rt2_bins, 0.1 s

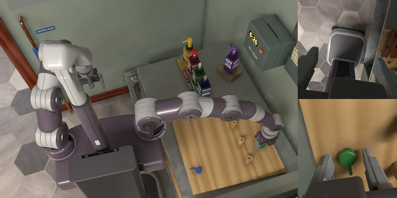R -4 -718 38, 0 0 -100, -14 99 0, 50. L 410 47 218, 0 0 -100, 0 -100 0, 94. Base. Camera -564 -153 1511, 54 -4 -84, -19 -98 -8

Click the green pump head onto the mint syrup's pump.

0 129 128 126 128 128 128 119 128 128 128 128 128 128 0 128 128 128
